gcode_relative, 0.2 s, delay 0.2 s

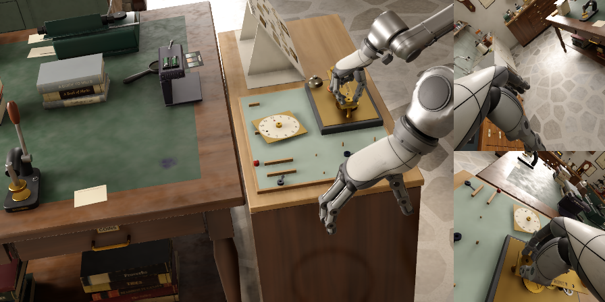R 478 -576 100, -1 1 -100, 97 -24 -1, 16, tips 16 34 134, 26 67 135, 6 65 135, -11 46 60. L 633 236 435, 0 0 -100, -100 0 0, 104, tips 9 10 133, 25 -112 135, 6 -113 135, -11 -113 131. Base. Camera 830 1005 1172, 1 -80 -60, -99 9 -13

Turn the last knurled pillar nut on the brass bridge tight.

T1 G91 G1 X0.3 Y-0.8 Z0.2 A-0.2 B-0.2 C-18.9 S0.7
